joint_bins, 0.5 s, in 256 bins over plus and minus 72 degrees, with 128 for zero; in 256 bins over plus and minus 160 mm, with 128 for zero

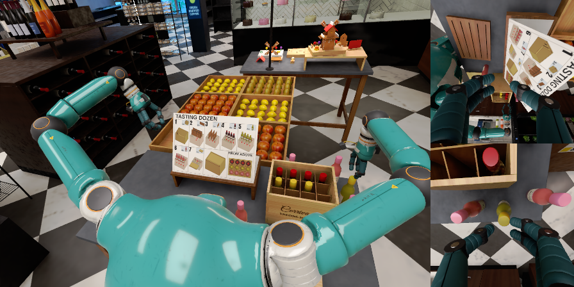R joints 84 75 -77 65 100 -87 8, 524 -470 222, -2 0 -100, 100 1 -2, 26, tips 0 -22 146, 12 21 147, -12 21 147. L joints 114 91 -90 88 -42 89 23, 436 316 427, 1 -49 -87, 100 1 1, 26, tips 0 22 146, 12 -21 147, -12 -21 147. Torso joints 485. Base. Camera -211 -205 902, 73 31 -61, 31 -94 -11

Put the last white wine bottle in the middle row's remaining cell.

124 126 128 127 127 132 127 70 128 125 128 128 132 128 128 132 128 128 128 128 128 128 128 128 52 128 128 128 128 128 128 128 128 128 128 128 128 128
